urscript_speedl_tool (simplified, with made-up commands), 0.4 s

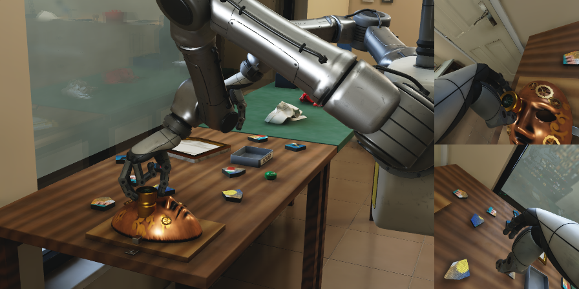R 29 400 1559, 0 100 0, -90 0 44, 58, tips 13 14 134, 26 88 135, 6 87 136, -11 43 72. L -147 473 1236, 0 100 0, 95 0 33, 42, tips 14 -20 134, 27 -79 136, 6 -78 136, -11 -47 60. Base. Camera 1389, 0 28 96, 100 -2 0

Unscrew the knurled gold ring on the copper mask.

right: speedl(in_tool([0.000, 0.000, 0.000, 0.00, 0.00, 0.00]), a=5)
right: rq_move(113)
right: set_thumb([0.000, 0.000, 0.000])
right: set_index([0.000, 0.000, 0.000])
right: set_middle([0.000, 0.000, 0.000])
right: set_ring([0.000, 0.000, 0.000])
left: speedl(in_tool([0.001, -0.001, -0.001, -0.01, 0.00, 0.43]), a=5)
left: rq_move(139)
left: set_thumb([-0.001, 0.008, 0.000])
left: set_index([0.000, -0.008, 0.000])
left: set_middle([0.002, -0.010, 0.002])
left: set_ring([0.000, 0.000, 0.000])
set_base([0.000, 0.000, 0.000])
